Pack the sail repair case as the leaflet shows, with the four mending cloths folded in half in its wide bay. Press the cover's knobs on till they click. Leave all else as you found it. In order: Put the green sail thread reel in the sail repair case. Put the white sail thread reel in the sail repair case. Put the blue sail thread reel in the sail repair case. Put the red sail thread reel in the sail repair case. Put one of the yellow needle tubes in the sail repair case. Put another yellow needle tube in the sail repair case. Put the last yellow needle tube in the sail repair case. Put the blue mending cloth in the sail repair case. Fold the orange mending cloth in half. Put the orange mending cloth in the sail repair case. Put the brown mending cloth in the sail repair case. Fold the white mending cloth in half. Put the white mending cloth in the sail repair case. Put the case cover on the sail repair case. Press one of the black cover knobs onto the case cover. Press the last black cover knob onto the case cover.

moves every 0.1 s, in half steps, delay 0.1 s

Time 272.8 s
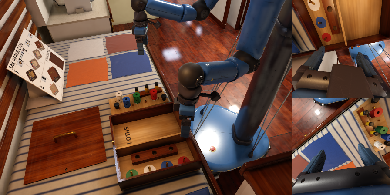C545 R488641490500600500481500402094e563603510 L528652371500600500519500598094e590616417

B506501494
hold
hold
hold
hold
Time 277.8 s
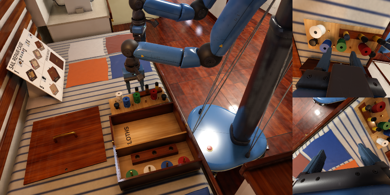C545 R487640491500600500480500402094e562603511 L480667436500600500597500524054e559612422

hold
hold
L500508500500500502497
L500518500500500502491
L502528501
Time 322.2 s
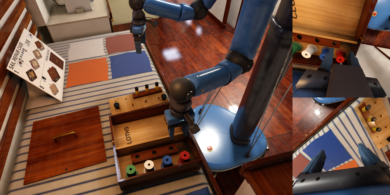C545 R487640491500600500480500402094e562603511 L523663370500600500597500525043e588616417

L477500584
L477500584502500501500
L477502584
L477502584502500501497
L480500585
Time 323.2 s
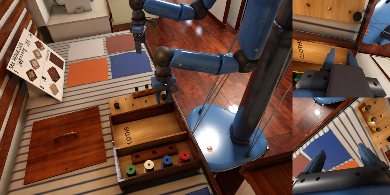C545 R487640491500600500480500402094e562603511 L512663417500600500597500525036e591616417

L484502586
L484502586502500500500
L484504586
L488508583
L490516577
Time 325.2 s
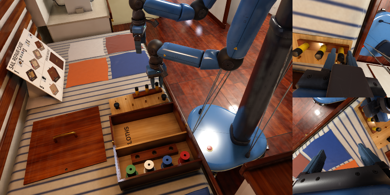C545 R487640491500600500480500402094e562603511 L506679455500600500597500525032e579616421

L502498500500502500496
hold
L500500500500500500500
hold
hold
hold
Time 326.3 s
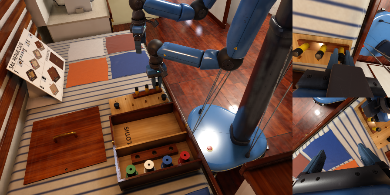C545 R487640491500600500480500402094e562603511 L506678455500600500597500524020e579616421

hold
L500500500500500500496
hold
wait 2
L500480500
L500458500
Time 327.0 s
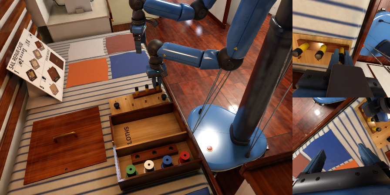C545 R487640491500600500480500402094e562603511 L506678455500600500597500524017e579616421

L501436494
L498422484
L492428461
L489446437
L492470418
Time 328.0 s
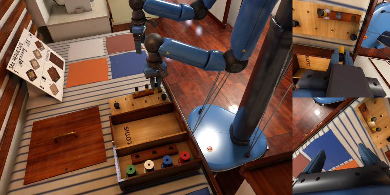C545 R487640491500600500480500402094e562603511 L506658424500600501597500524017e584616417

L519502411
L519502411
L519500411
L521500410
L523500410
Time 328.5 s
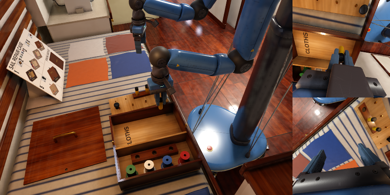C545 R487640491500600500480500402094e562603511 L511658400500600501597500524017e587616417

L521500410
L519500411
L517502409
L515512410
L514524416
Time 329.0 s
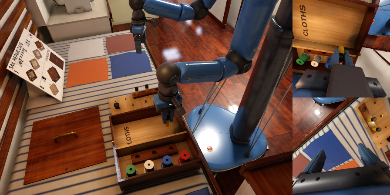C545 R487640491500600500480500402094e562603511 L516658375500600501597500524017e583616414

L511538436
L506550459
L502546481
L501534494
L500518500
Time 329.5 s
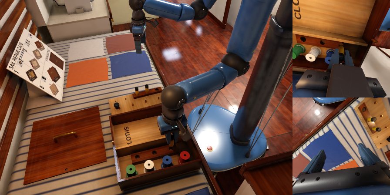C545 R487640491500600500480500402094e562603511 L518669363500600501597500524017e581616412

hold
hold
hold
L500502500
L502506500
L502508500
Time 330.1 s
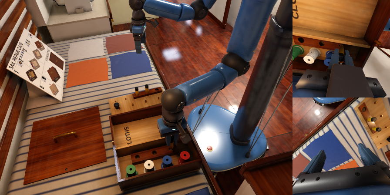C545 R487640491500600500480500402094e562603511 L518671363500600500597500524017e581616412

L500510500
L500510500
L500510500
L500510500
L500508500
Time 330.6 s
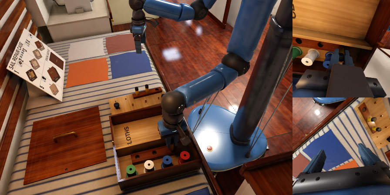C545 R487640491500600500480500402094e562603511 L518674363500600500597500524017e581616412

L500508500
L500510500
L500510500
L500508500
L500508500
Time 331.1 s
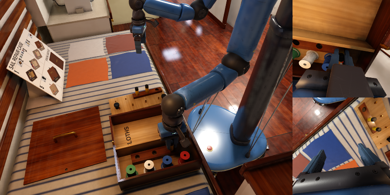C545 R487640491500600500480500402094e562603511 L518677363500600500597500524017e581616412

L502510500
L502508500
hold
hold
L500500500500500500513
hold
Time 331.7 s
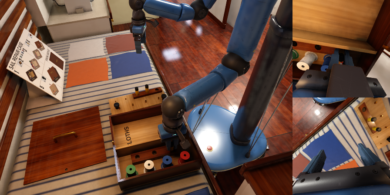C545 R487640491500600500480500402094e562603511 L518678363500600500597500524017e581616412

hold
hold
hold
hold
L500496500
L500480500
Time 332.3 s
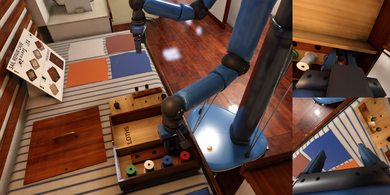C545 R487640491500600500480500402094e562603511 L518679363500600500597500524030e581616412

L500460502
L497442513
L492434527
L485448549
L478468571
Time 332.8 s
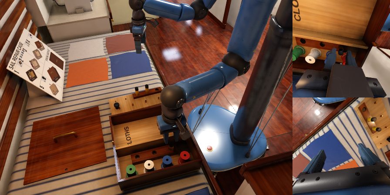C545 R487640491500600500480500402094e562603511 L517665367500600500597500524030e582616413

L475486582
L476496586
L476500586
L474502585
L474502585
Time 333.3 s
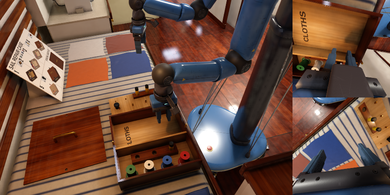C545 R487640491500600500480500402094e562603511 L510663389500600500597500524030e585616416

L476502586
L476502586
L476502586
L476502586
L474500585
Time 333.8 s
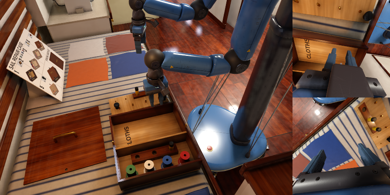C545 R487640491500600500480500402094e562603511 L504663413500600500597500524030e582616417

L474500585
L476502586
L476506586
L477508584
L479514575
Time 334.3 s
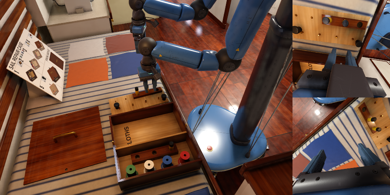C545 R487640491500600500480500402094e562603511 L497664437500600500597500524030e574615421

L481520566
L487520548
L491516531500500502500
L496516516
L501520504
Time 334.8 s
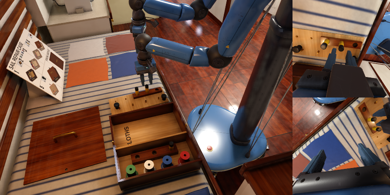C545 R487640491500600500480500402094e562603511 L493669451500600500597500524030e569614424

L502526500
L500528500
L500526500
L500522500
L500518500
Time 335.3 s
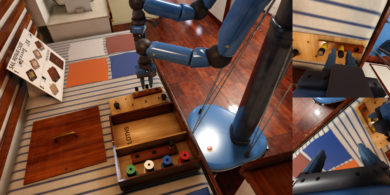C545 R487640491500600500480500402094e562603511 L493676451500600500597500524030e569614424

L500512500
hold
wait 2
L500500500500500500496
hold
hold
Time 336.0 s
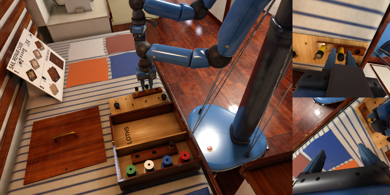C545 R487640491500600500480500402094e562603511 L493678451500600500597500524030e569614424

L500500500500500500496
hold
L502500500500500500496
hold
L500498500500500500496
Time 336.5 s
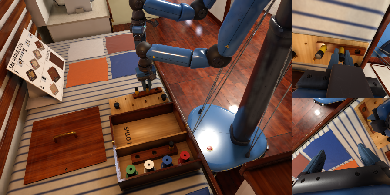C545 R487640491500600500480500402094e562603511 L493678451500600500597500524018e569614424

hold
L500500500500500500496
hold
hold
hold
L500480500
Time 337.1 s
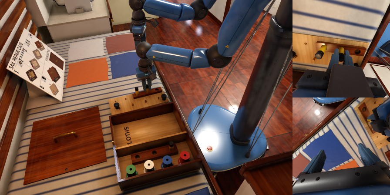C545 R487640491500600500480500402094e562603511 L493678451500600500597500524017e569614424

L500456498
L501434494
L502422485
L505430462
L507446436
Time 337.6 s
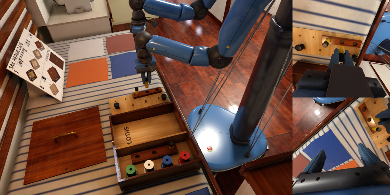C545 R487640491500600500480500402094e562603511 L494662446499600500597501524017e570614423

L509470420
L509490411
L509498409
L507500410
L507500410
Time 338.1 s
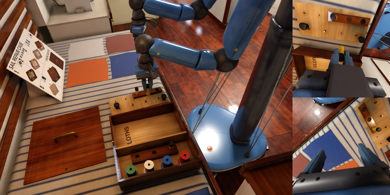C545 R487640491500600500480500402094e562603511 L496658423500600500597500524017e574615418

L507500410
L507500410
L505500410
L505500410
L506500408
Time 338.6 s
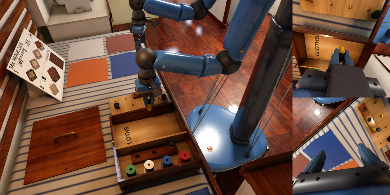C545 R487640491500600500480500402094e562603511 L497658398500600500597500524017e574615414

L506498408
L507498410
L507500412
L507502410
L510510413
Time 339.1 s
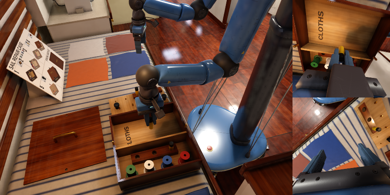C545 R487640491500600500480500402094e562603511 L499658373499600500597500524017e570614408

L511522419
L509538438
L506548459500500500500
L504544483
L501532496
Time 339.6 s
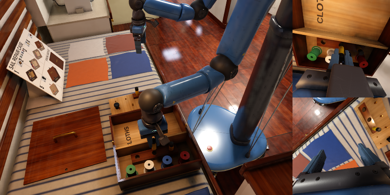C545 R487640491500600500480500402094e562603511 L501668358500600501597500524017e567613403

L500518500
hold
hold
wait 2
L500500502
L500504502
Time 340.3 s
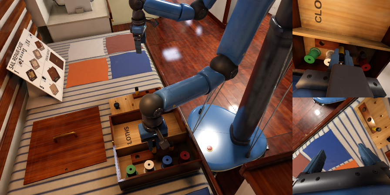C545 R487640491500600500480500402094e562603511 L501671358500600501597500524017e567613403

L502508501
L502510500
L500510500
L500508500
L500508500
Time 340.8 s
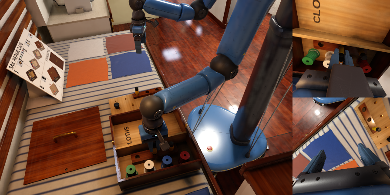C545 R487640491500600500480500402094e562603511 L501673358500600501597500524017e568613403

L500510500
L500510500
L500508500
L500508500
L500510500
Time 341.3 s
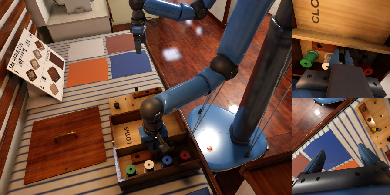C545 R487640491500600500480500402094e562603511 L501676358500600501597500524017e567613403

L500510500
L500510500
L500508500
L502504500
hold
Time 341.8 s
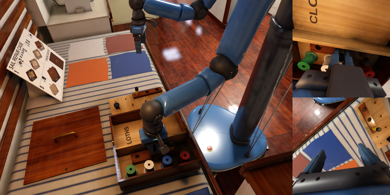C545 R487640491500600500480500402094e562603511 L501678358500600501597500524017e567613403

hold
L500500500
L500500502500500500513
hold
L500496500
L500480500
L500460502
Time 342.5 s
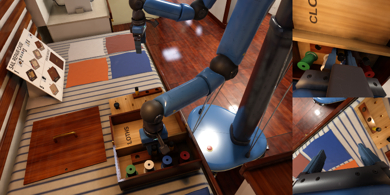C545 R487640491500600500480500402094e562603511 L501677358499600500597500524030e568613403

L499442513
L494434526
L488448550
L483470572
L481488583
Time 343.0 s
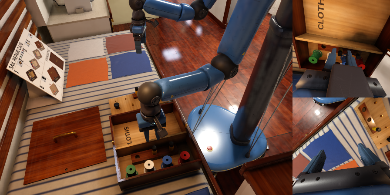C545 R487640491500600500480500402094e562603511 L499663369499600500597501524030e569614407

L480496585
L480500587
L478500588
L478500586502500500500
L480500585
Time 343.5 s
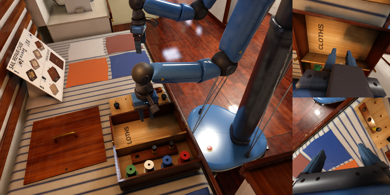C545 R487640491500600500480500402094e562603511 L493663393500600500597500524030e570615413

L480500585
L478502586
L478502586
L478500586
L480500585
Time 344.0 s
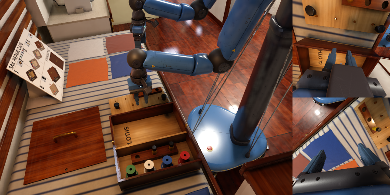C545 R487640491500600500480500402094e562603511 L487663416500600500597500524030e567614417

L480502585
L480504585
L479506583
L482514577
L487522565500500500500
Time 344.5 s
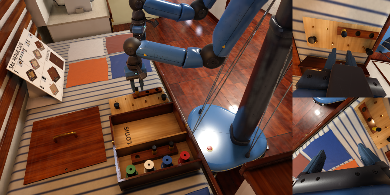C545 R487640491500600500480500402094e562603511 L482665439500600500597500524030e560612423

L489518548
L494514532
L496516516
L501522504
L502526500
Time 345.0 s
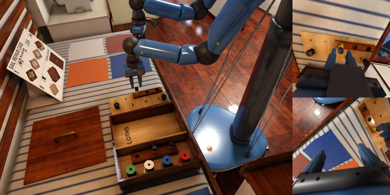C545 R487640491500600500480500402094e562603511 L480671447500600500597500524030e557611426

L500528500
L500526500
L500522500
L501518498
L500512498
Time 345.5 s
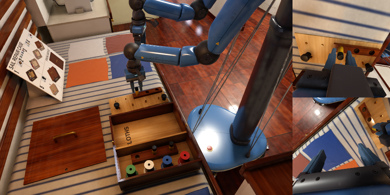C545 R487640491500600500480500402094e562603511 L480678447500600500597500524030e557611426

L500506500
hold
hold
L500498500500500500496
hold
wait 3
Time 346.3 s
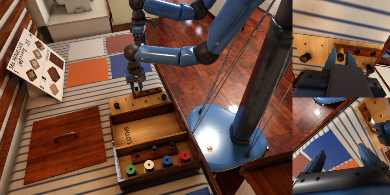C545 R487640491500600500480500402094e562603511 L480678447500600500597500524026e557611426

L502500500500500500496
hold
L500500500500500500496
hold
L500500500500500500496
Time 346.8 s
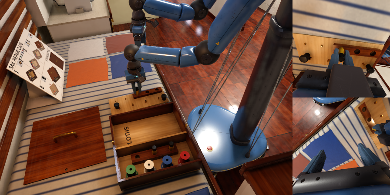C545 R487640491500600500480500402094e562603511 L480678447500600500597500524018e557611426

hold
L502500500500500500496
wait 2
L500480500
L500458500
L501434496
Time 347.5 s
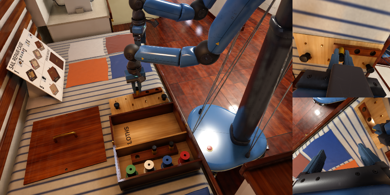C545 R487640491500600500480500402094e562603511 L480675447500600500597500524017e557611425

L502422485
L505428460
L505446437
L505470420
L505490410
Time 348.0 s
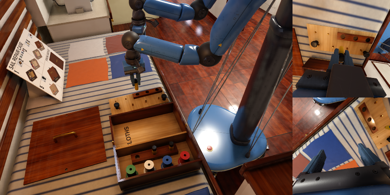C545 R487640491500600500480500402094e562603511 L481658436500600501597500524017e559612422

L504498408
L502500409
L502500409
L500500409
L500500409
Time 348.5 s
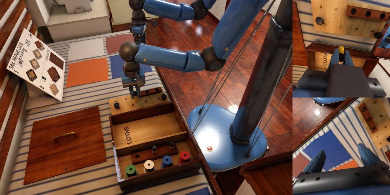C545 R487640491500600500480500402094e562603511 L482658411500600501597500524017e560612415

L500498409
L503498411
L503500411
L502500409
L502498409
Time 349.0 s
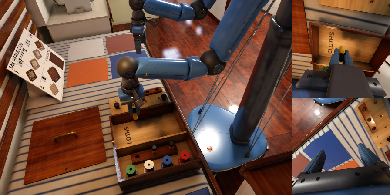C545 R487640491500600500480500402094e562603511 L482658386500600501597500524017e557611407

L505498410
L505502410
L507510412
L509522418
L507538438
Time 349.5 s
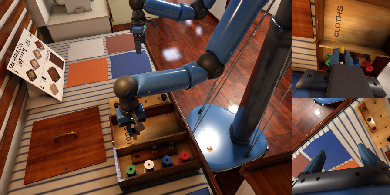C545 R487640491500600500480500402094e562603511 L484660362500600501597500524017e553607398

L505548460
L502544481
L501532496498500500500
L502518501
hold
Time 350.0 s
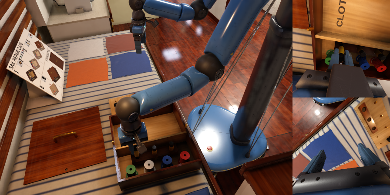C545 R487640491500600500480500402094e562603511 L484670354500600500597500524017e552606396

L500498500
L500498500
hold
hold
L500502500
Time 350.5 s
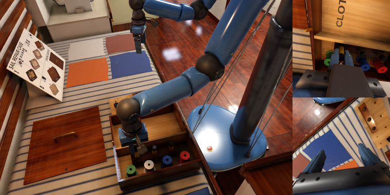C545 R487640491500600500480500402094e562603511 L484671354500600500597500524017e552606396

L500506500
L500508500
L500508500
L500508500
L500510500
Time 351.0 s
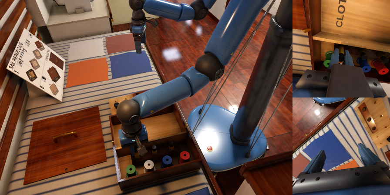C545 R487640491500600500480500402094e562603511 L484673354500600500597500524017e552606395

L502510501
L502510501
L500510500
L500508500
L500508500
